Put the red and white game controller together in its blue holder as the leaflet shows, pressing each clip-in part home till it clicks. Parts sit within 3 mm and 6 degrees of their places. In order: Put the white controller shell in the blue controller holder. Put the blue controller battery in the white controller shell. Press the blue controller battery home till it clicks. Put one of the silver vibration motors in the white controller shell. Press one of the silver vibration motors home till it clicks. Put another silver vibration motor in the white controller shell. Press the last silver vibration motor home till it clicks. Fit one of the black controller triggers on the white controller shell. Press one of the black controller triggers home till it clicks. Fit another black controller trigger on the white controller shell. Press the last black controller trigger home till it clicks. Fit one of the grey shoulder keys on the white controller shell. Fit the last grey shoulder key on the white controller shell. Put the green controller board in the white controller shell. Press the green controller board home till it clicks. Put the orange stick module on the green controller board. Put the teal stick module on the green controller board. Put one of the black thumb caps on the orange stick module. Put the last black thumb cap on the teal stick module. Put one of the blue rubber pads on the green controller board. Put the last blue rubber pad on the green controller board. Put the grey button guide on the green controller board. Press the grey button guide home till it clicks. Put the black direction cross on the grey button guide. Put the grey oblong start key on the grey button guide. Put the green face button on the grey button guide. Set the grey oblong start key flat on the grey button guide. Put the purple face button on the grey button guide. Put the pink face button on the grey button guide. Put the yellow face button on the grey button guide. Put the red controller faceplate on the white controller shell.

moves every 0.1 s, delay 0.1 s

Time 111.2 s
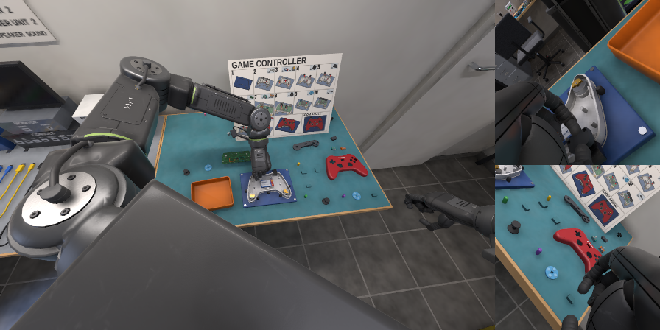C559 R609616279500600500464500593015t514520591i514559591m505537563r492534556l483533550e619555185 L505638321500600500487500599005t515474590i515451592m506462554r491465548l482465544e439561337 E529559

L498504499500498500500
L499504499
L500503498
L500502499
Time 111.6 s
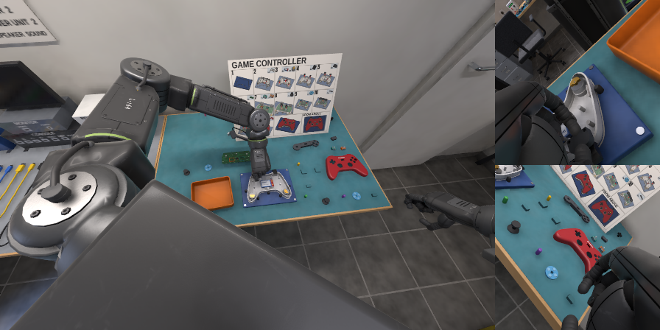C559 R609616279500600500464500593015t514520591i514559591m505537563r492534556l483533550e619555185 L505639321500600500485500599005t515474590i515451592m506462554r491465548l482465544e439562337 E529559

L500502499
L499502499
L499503499
L499504500
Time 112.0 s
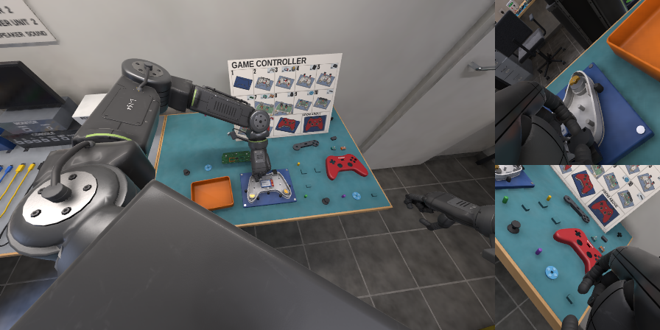C559 R609616279500600500464500593015t514520591i514559591m505537563r492534556l483533550e619555185 L505640321500600500485500599005t515474590i515451592m506462554r491465548l482465544e440562337 E529559

L499504500
L499505500
L498505500
hold
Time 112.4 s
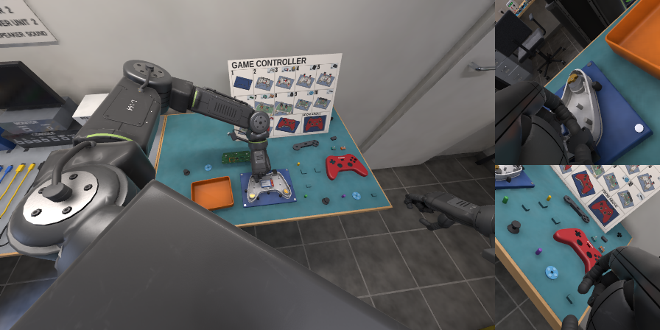C559 R609616279500600500464500593015t514520591i514559591m505537563r492534556l483533550e619555186 L505641321500600500485500599005t514474590i516451591m506462554r491465548l482465544e440563337 E529559

L499499500
hold
hold
hold
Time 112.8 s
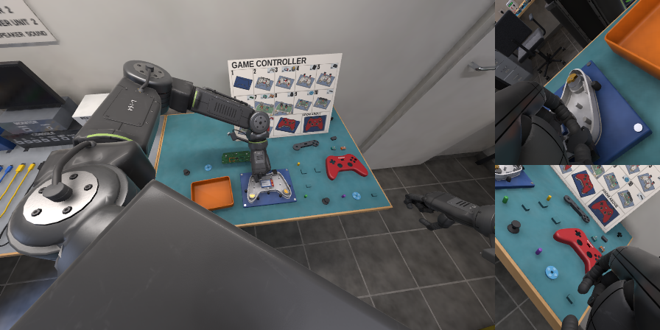C559 R609616279500600500464500593015t514520591i514559591m505537563r492534556l483533550e619555186 L505641321500600500485500599005t514474590i515451592m506462554r491465548l482465544e440563337 E529559

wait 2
Lt500498500i500503499
L499499499t500499500i500501500
Lt500501500i500499500
Lt500502500i500498500
Lt500503500i500497500
Lt500503500i500497500
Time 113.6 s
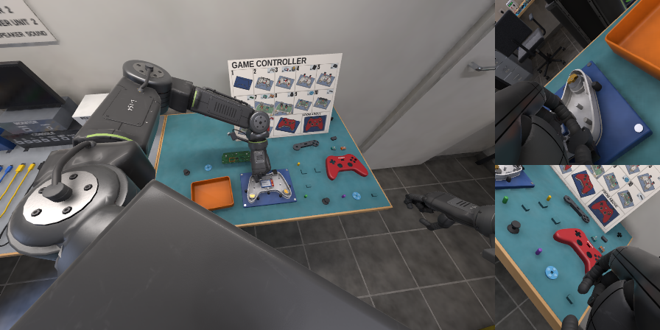C559 R609616279500600500464500593015t514520591i514559591m505537563r492534556l483533550e619555185 L505640321500600500485500599008t514476590i515449592m506462554r491465548l482465544e440563337 E529559

Lt500504500i500494499m500501503r500500501l500500501
Lt500501500i499495499m500501505
Lm500501506r500501505l500501504
Li499499500m500500505
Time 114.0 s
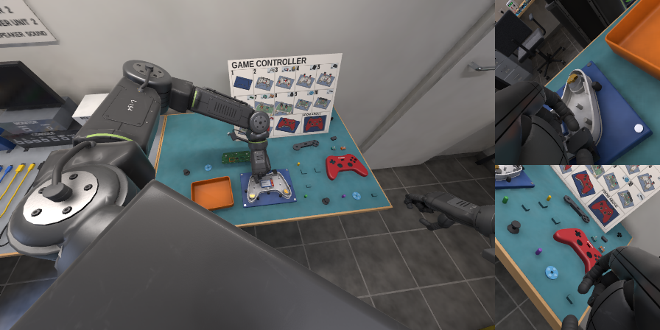C559 R609616279500600500464500593015t514520591i514559591m505537563r492534556l483533550e619555185 L505640321500600500485500599013t514479590i514443591m506463559r491465550l482466545e440563337 E529559

Lt500499500
L499499500r500500502l500500501
L499497500r500500502l500500501
L499494500
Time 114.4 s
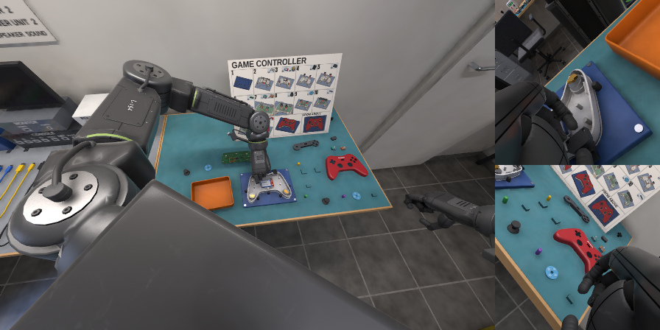C559 R609616279500600500464500593015t514520591i514559591m505537563r492534556l483533550e619555185 L505640321500600500485500599012t514478590i514443592m506463562r491466554l481466548e440563337 E529559

L498488499l501500501
L498480500500498499500m500500501r500500501
L495471503500493500500
L490464510500484500500l500501501
